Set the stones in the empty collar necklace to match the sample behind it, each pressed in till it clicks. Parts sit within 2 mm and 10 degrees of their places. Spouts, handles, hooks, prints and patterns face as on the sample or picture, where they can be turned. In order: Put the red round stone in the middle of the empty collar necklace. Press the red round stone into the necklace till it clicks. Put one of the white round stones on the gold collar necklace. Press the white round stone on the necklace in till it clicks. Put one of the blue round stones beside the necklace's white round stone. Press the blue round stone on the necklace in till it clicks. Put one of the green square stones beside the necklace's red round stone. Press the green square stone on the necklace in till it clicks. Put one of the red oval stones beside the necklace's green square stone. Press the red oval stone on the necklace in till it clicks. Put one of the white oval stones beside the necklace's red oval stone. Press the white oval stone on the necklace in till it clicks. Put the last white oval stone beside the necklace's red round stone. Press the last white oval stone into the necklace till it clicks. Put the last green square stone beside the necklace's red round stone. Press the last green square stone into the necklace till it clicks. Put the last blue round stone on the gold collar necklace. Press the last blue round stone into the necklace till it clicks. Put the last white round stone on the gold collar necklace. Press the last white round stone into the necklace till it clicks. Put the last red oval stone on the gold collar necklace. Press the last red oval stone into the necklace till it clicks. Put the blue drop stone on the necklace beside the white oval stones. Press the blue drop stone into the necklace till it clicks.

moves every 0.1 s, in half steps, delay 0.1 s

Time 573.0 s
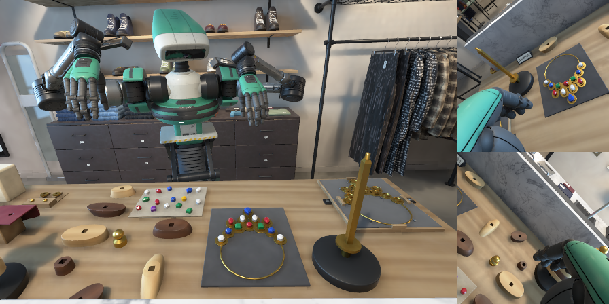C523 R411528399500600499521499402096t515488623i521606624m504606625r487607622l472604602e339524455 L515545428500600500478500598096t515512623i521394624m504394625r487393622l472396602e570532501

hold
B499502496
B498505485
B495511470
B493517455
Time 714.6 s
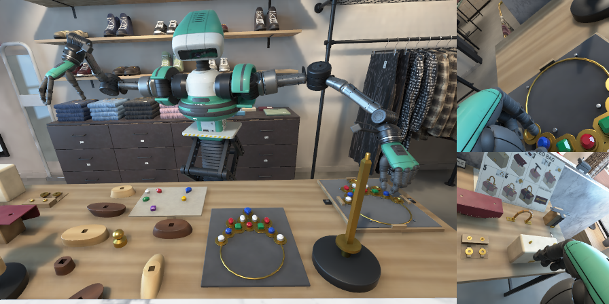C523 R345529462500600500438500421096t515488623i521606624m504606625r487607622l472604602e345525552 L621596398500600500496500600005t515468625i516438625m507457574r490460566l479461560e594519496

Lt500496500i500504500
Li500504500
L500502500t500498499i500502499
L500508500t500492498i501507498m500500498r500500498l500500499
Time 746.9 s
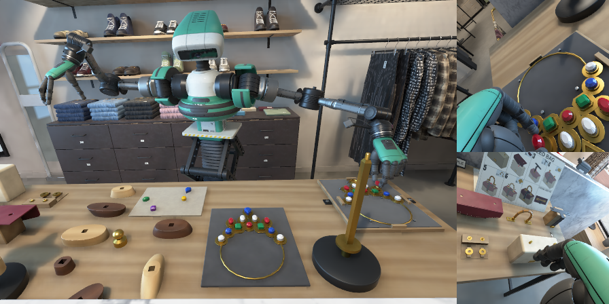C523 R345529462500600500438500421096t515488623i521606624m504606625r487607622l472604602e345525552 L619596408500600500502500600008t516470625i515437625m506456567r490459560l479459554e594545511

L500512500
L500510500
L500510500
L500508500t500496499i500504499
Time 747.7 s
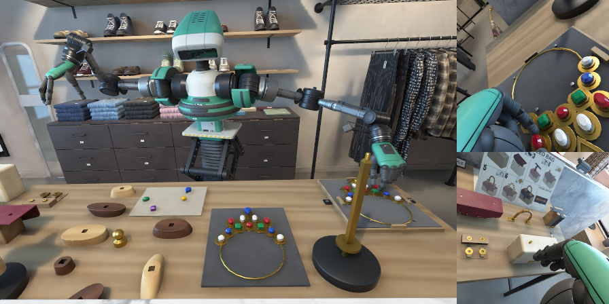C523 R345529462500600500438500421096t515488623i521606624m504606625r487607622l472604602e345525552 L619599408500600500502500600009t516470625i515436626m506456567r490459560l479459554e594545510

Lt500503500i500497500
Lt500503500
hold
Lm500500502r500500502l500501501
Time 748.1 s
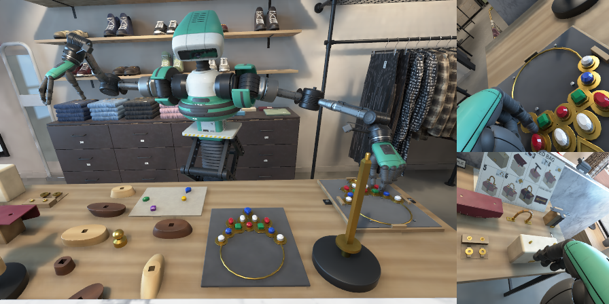C523 R345529462500600500438500421096t515488623i521606624m504606625r487607622l472604602e345525552 L619600408500600500502500600013t515473625i515433626m506456567r490459560l479459554e594546510

hold
Lm500501503r500501503l500500502
Lm500501503r500501503l500500503
Lm500501503r500501503
Lm500500502
Lm500500502r500500502l500500501
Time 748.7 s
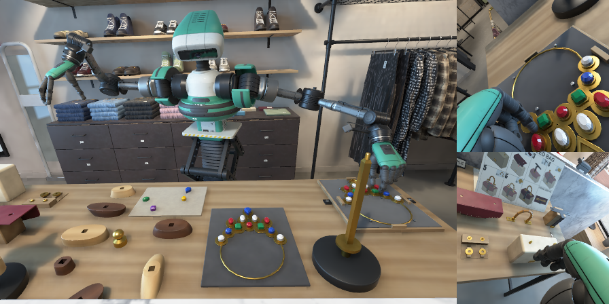C523 R345529462500600500438500421096t515488623i521606624m504606625r487607622l472604602e345525552 L619600408500600500502500600014t515474625i515432626m506458571r490460564l478460558e594546510

L500498500m500499502l500500501
L500490502
L500480502t500496500i500504500m500499502l501501501
L500480502t499491500i500509500m500499501
L502484500t500497499i500503499
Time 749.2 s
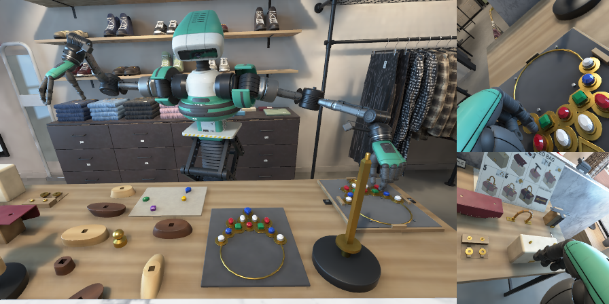C523 R346529462500600500438500421096t515488623i521606624m504606625r487607622l472604602e345525552 L619598408500600500502500600014t515474625i515433626m506457574r490460566l478460559e594545511

Lt500490497i501510497m500500498r500500499l500500499
Lt500497500i501505500m500500501r499500500l500500501
Lt500498501i500502501m500500501l500500501
Lt500500501i500500501m500500501r500500501l500500501
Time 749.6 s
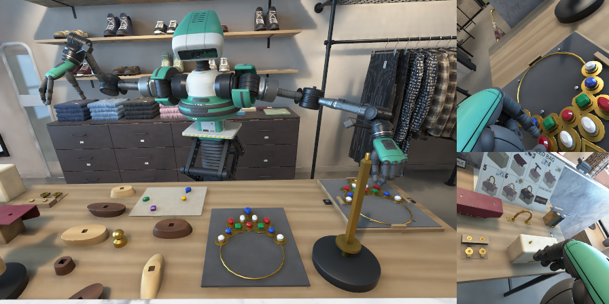C523 R345529462500600500438500421096t515488623i521606624m504606625r487607622l472604602e345525552 L619596408500600500502500600000t515464623i516443624m506457573r490460565l479461559e594545511

L500508500t500499499i500503499
L500516500t501490497i502511497m500500497r500500498l500500498
L500520502500496500500t500499500i500501500m500500499r500500499l501500500
L502522504500492500500t500495499i500504499m500500499r500500499l500500499
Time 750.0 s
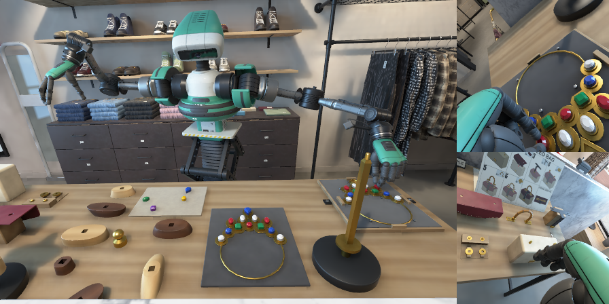C523 R345529462500600500438500421096t515488623i521606624m504606625r487607622l472604602e345525552 L619597408500600500502500600000t515463623i516445625m506457574r490460566l479461559e594545510

L505530506502492500500m500500498r500499498l500499498
L508534505502494500500m500500497r500500497l500500498
L507536505m500500497l501500497
L506538503m500500497r500500497l500500498
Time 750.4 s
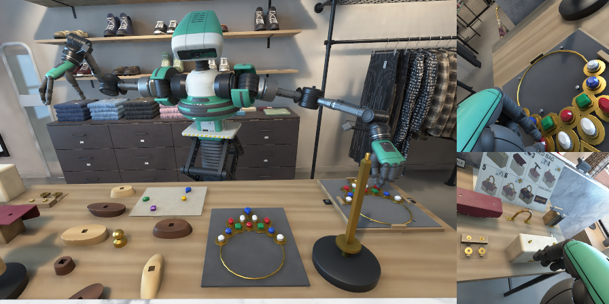C523 R345529462500600499438500421096t515488623i521606624m504606625r487607622l472604602e345525552 L619598407500600498498502600000t514463623i516445625m506456571r490459564l478460557e594545511

L505538506m500500497l500499498
L503538508m500500497r500499498
L505538510r500499498l500499498
L507538509506500501500i501504498
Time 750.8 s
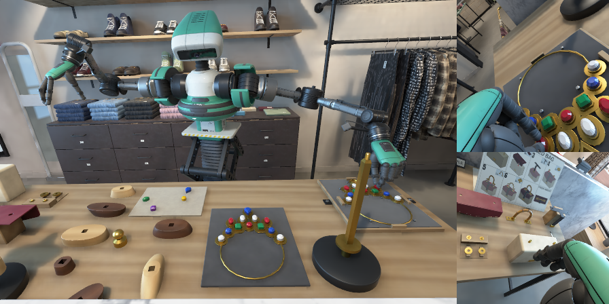C523 R345529462500600499438500421096t515488623i521606624m504606625r487607622l472604602e345525552 L619598407501600497497503600000t514463623i516445625m506456568r490459561l478460555e594545511

hold
L507538505
hold
Ll501500501
Lm500500501r500500501
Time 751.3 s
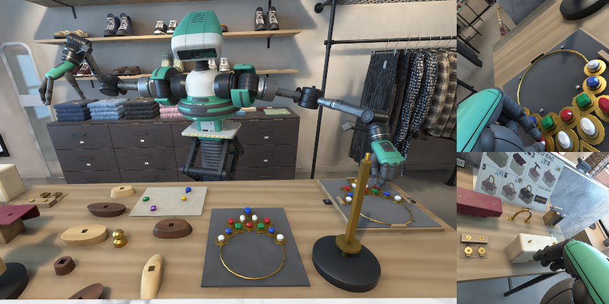C523 R345529462500600499438500421096t515488623i521606624m504606625r487607622l472604602e345525552 L619598408500600498497502600000t514462623i516444624m506456567r490459559l479459554e594545511

hold
L507536505l500501501
L507528505m500500501r500500501
L507516505
L505494506e499504506
L505470506e499504506
L496458502t501502500i499500500m500500502r500500501l501500501
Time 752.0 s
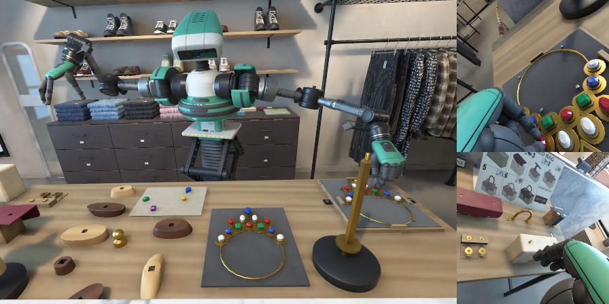C523 R345529462500600500438500421096t515488623i521606624m504606625r487607622l472604602e345525552 L619597408500600500498500600000t515460623i517445624m506456569r490459561l478460555e594545511

L484458499500498500500t500510501i498490501r500500502l501501502
L461474491500494500500t500515502i498485502m500500502l501501503
L440490483500492500500i499487501m500500502r500500502
L416500477502488500500m500500502r499500502l500500502
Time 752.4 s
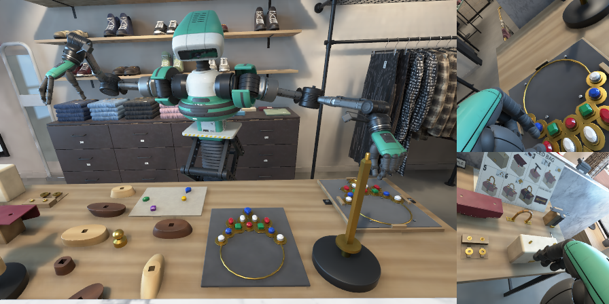C523 R345528462500600500438499421096t515488623i521606624m504606625r487607622l472604602e345525552 L616590408500600500495500600005t515467624i516439625m506456571r490459563l479461557e595544512

L395500475502484500500t500503500m500500502e501494492
L383500474500484500500m500500502r500500502l500500501
L379498476500484500500l500500501
L382500480500482502500r500501501
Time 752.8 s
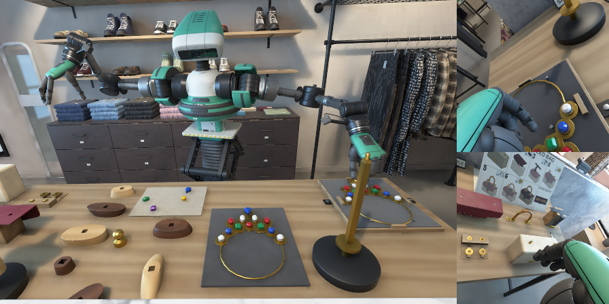C523 R346528462500600500438500421096t515488623i521606624m504606625r487607622l472604602e345525552 L597590402500600500486500599016t515475624i515432625m507456573r490459565l479461559e595543511

L382500482500482502500r500501501e500484458
L384502484502482502500e497486446
L384500486502482500500
L385500490500482500500
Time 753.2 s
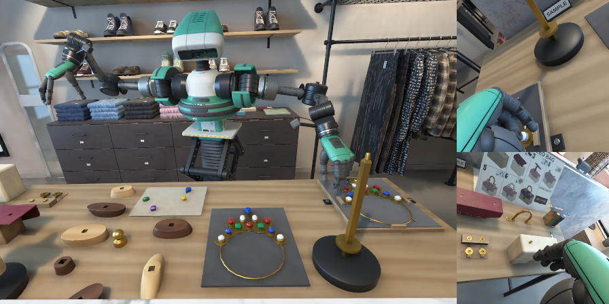C523 R345529462500600500438500421096t515488623i521606624m504606625r487607622l472604602e345525552 L573590399500600500474500597016t515475624i515431625m507456574r490460566l479461560e595539503

L385500494500482500500
L387500498500482500500
L390498502500482500500
L390500504500482502500
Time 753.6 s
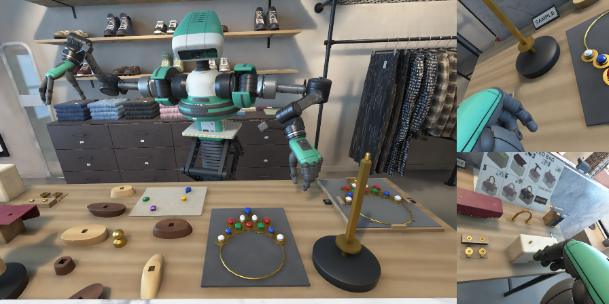C523 R345528462500600500438500421096t515488623i521606624m504606625r487607622l472604602e345525552 L549590397501600500462500593016t515475624i515431625m507456574r490460566l479461560e592532488

L392500505502482502500
L392500507502482500500e444460407
L393498511500482500500e432458410
L395498515500482500500e422462414
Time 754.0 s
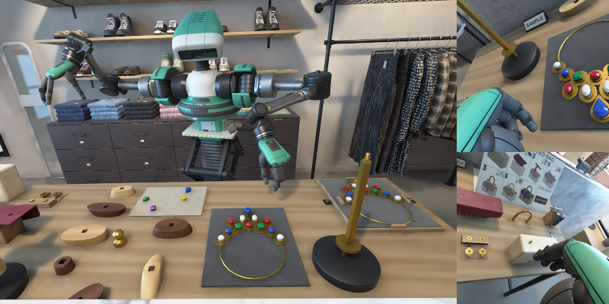C523 R346529462500600500438500421096t515488623i521606624m504606625r487607622l472604602e345525552 L527590398500600500451500587016t515475624i515431625m507456574r490460566l479461560e583525469

L395498517500482500500e417470421
L395500521500482500500e411478428
L396500523500482500500e406486434
L398498525502484500500e407490444
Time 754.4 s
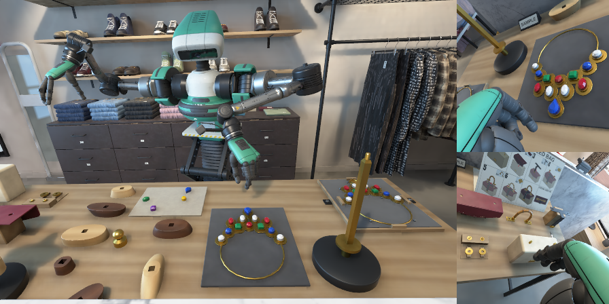C523 R345529462500600500438500421096t515488623i521606624m504606625r487607622l472604602e345525552 L505590401500600499440501580016t515475624i515431625m507456574r490460566l479461560e567518453

L400500529502484500500e399494451
L401498533500482500500e398496459
L401502535500482500500e401500467
L405504536500484500500
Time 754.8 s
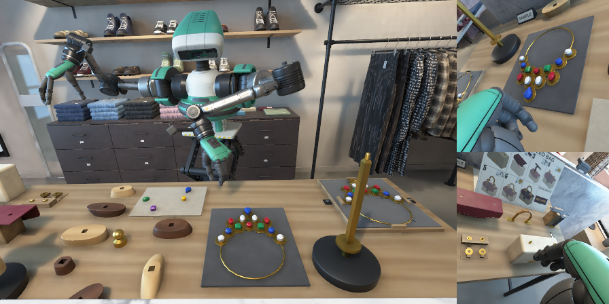C523 R345529462500600500438500421096t515488623i521606624m504606625r487607622l472604602e345525552 L484590407501600500431500572016t515475624i515431625m507456574r490460566l479461560e546517442

L415510536500486500500
L432520530500488502500
L450526522500490502500
L471522513
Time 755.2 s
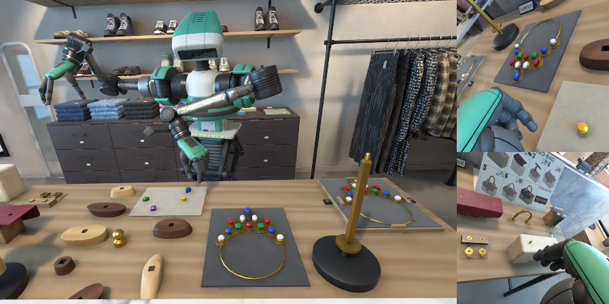C523 R345529462500600500438500421096t515488623i521606624m504606625r487607622l472604602e345525552 L467592414500600500424500565016t515475624i515431625m507456574r490460566l479461560e528520438

L489516507500498500500
hold
hold
hold
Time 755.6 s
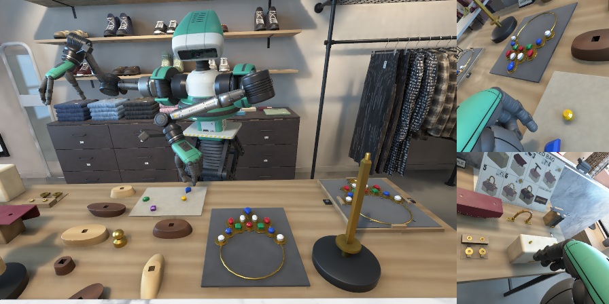C523 R345529462500600500438500421096t515488623i521606624m504606625r487607622l472604602e345525552 L463596416500600500422500562016t515475624i515431625m507456574r490460566l479461560e523522438

L496508502500502500500
L490516505
L490524505500504500500e486506499
L494524503
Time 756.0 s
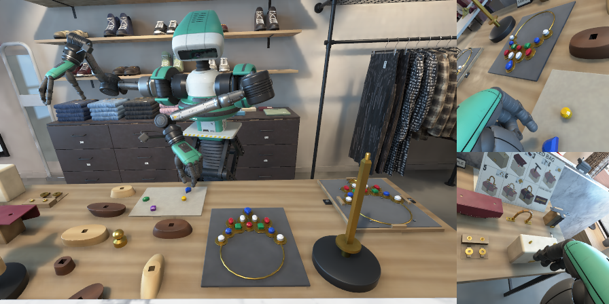C523 R345529462500600500438500421096t515488623i521606624m504606625r487607622l472604602e345525552 L462597416500600500422500563016t515475624i515431625m507456574r490460566l479461560e523523438

L498520500
L498516500
L500512500
L500508500
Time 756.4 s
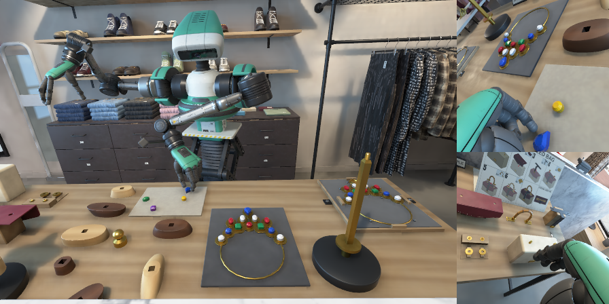C523 R345529462500600500438500421096t515488623i521606624m504606625r487607622l472604602e345525552 L461602417500600500423500564016t515475624i515431625m507456574r490460566l479461560e521524438

L500504500
hold
Lt500497500i500502500
Lt500495500i500504500
hold
Lt500495500i500505500
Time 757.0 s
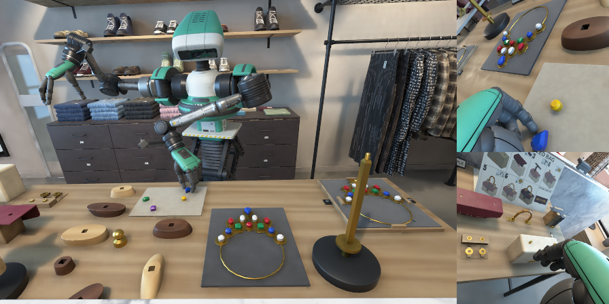C523 R345529462500600500438500421096t515488623i521606624m504606625r487607622l472604602e345525552 L461603417500600500423500564015t515474625i515432625m507456574r490460566l479461560e521525438

Lt500495500i500505500
Lt500495500i500506500
Lt500495500i501506500
Lt500499499i500504499
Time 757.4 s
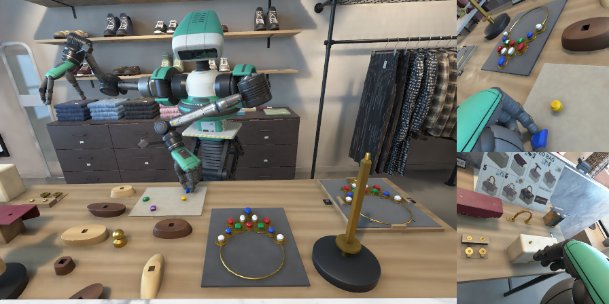C523 R345529462500600500438500421096t515488623i521606624m504606625r487607622l472604602e345525552 L461602416500600500423500564008t515469625i515435626m507456574r490460566l479461560e521525438

Lt500494498i501508498m500500499r500500499l500500499
Lt500493497i501509497m500500497r500500497l501500497
Lt501492498
Li501509497m500500497r500500497
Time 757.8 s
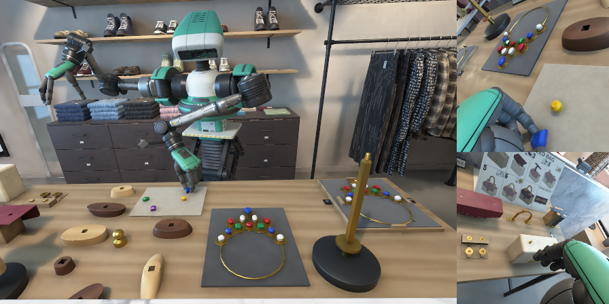C523 R345529462500600500438500421096t515488623i521606624m504606625r487607622l472604602e345525552 L461603416500600500423501564006t515468624i515436626m507456572r490460564l479461558e521525438

Lm500500497r500500497l500500497
Lm500500497
Lm500500497r500500497
L500500502m500500497r500499497l500499498
L500492502
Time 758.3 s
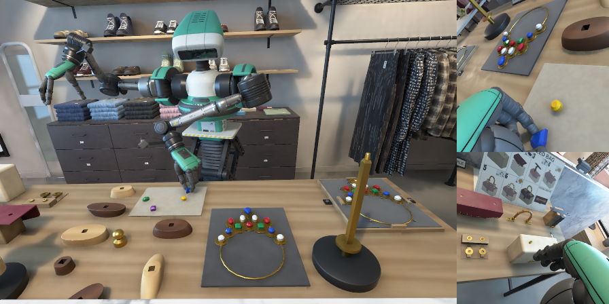C523 R345529462500600500438500421096t515488623i521606624m504606625r487607622l472604602e345525552 L461603416500600500423500564006t515468624i515436625m507456568r490460561l479461555e521525438

L500480502m500500497
L502460500i501508498r499499499l500499499
L506448497t500494499i501507499
L517446488500498500500t500496499i501505499m500500501l500499500
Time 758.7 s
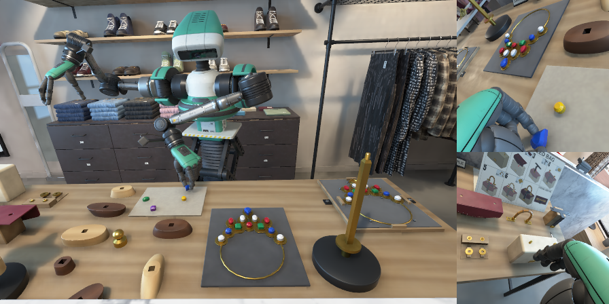C523 R345529462500600500438500421096t515488623i521606624m504606625r487607622l472604602e345525552 L461599417500600500423500564007t515468624i515436625m507456565r490459558l479460553e522523438

L530458481t500495499m500500502r500500501l500500501e530474503
L550474472500496500500m500500503l501500502e547476506
L565490464r500500502
L577496459500496500500
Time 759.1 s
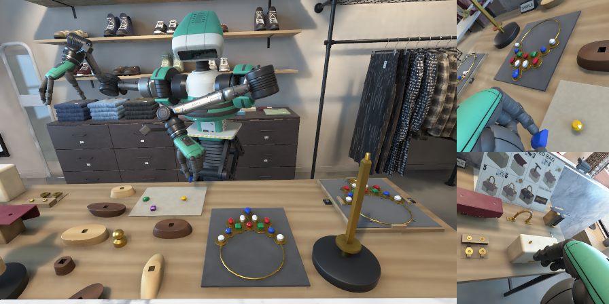C523 R345529462500600500438500421096t515488623i521606624m504606625r487607622l472604602e345525552 L467590413500600500422500563007t515468625i515436626m507456566r490459559l478459553e528518438

L581502463500494500500
L583500465500494500500
L585500466500494500500e570500520
L588500470500494500500e568494524
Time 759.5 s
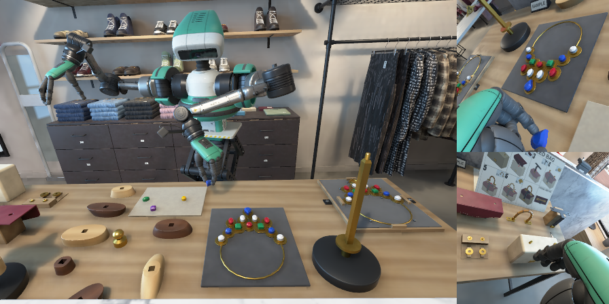C523 R345529462500600500438500421096t515488623i521606624m504606625r487607622l472604602e345525552 L483590405500600500420500560007t515468625i515436626m507456567r490459560l479459554e542518441

L588498476
L589500480500496500500
L591500484500494498500
L593500486500494498500
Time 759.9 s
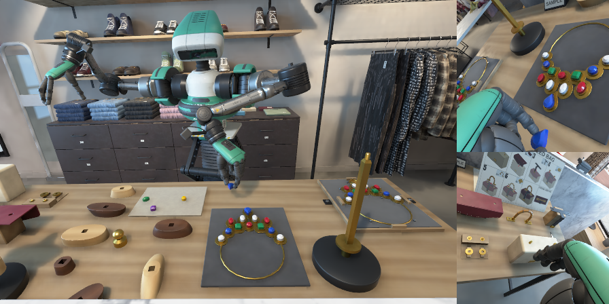C523 R345529462500600500438500421096t515488623i521606624m504606625r487607622l472604602e345525552 L501590400499600500418500558007t515468625i515436626m507456567r490459560l479459554e556518446

L591500490500494500500e562506541
L594500494500494500500e560506545
L594498498t501494499i500506499e559510549
L597498502500496500500t501493498
